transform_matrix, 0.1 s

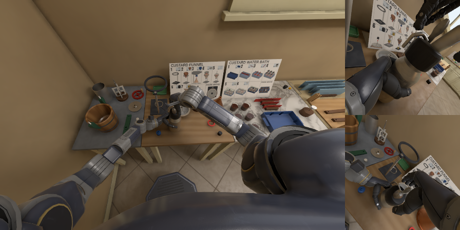R 475 -116 238, 0 1 -100, 98 18 0, 80, tips 15 -1 124, 21 94 125, 4 95 125, -12 95 122, -28 95 107. L 469 -129 97, -41 -85 -33, -90 44 0, 72, tips 15 -8 124, 21 -101 126, 4 -89 125, -13 -93 121, -28 -94 107. Base. Head -13 57. Camera 102 -16 767, 53 -12 -84, -22 -98 0
right matrix: -0.184 0.983 0.002 0.475 0.983 0.184 0.009 -0.116 0.008 0.004 -1.000 0.238; gripper: 0.080; thumb: 0.015 -0.001 0.124; index: 0.021 0.094 0.125; middle: 0.004 0.095 0.125; ring: -0.012 0.095 0.122; little: -0.028 0.095 0.107
left matrix: -0.143 -0.899 -0.413 0.469 -0.302 0.437 -0.847 -0.129 0.942 0.004 -0.335 0.097; gripper: 0.072; thumb: 0.015 -0.008 0.124; index: 0.021 -0.101 0.126; middle: 0.004 -0.089 0.125; ring: -0.013 -0.093 0.121; little: -0.028 -0.094 0.107
base: 0.000 0.000 0.000
head: -0.221 0.991

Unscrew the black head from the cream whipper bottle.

right matrix: -0.015 1.000 -0.002 0.475 1.000 0.015 -0.001 -0.116 -0.001 -0.002 -1.000 0.215; gripper: 0.069; thumb: 0.015 0.008 0.124; index: 0.021 0.086 0.125; middle: 0.004 0.088 0.125; ring: -0.012 0.089 0.122; little: -0.028 0.089 0.109
left matrix: -0.149 -0.900 -0.410 0.470 -0.307 0.436 -0.846 -0.128 0.940 0.000 -0.341 0.097; gripper: 0.057; thumb: 0.018 -0.062 0.107; index: 0.021 -0.078 0.129; middle: 0.004 -0.073 0.123; ring: -0.013 -0.086 0.121
head: -0.221 0.988
